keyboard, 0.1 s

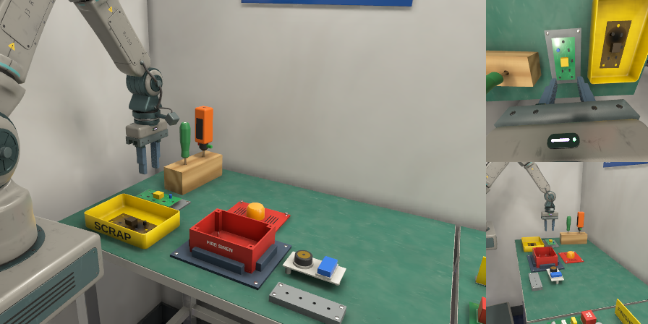R -235 383 960, 0 100 0, -45 0 -89, 40. Base. Camera 486, 1 35 94, 100 -4 0

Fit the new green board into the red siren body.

> f1 w1
